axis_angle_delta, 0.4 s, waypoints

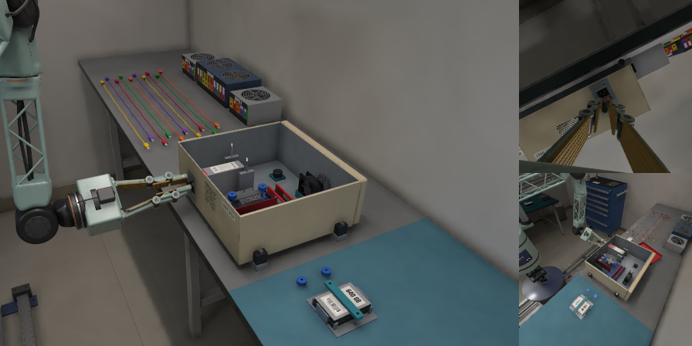R 600 506 882, 100 -1 0, 0 83 56, 19. Base. Camera 282 -414 1512, 44 73 -52, 87 -49 5

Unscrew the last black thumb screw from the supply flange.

position: 0.1 0.4 0.6; rotation: 1.00 -0.01 0.00 38.5
base: 0.0 0.0 0.0
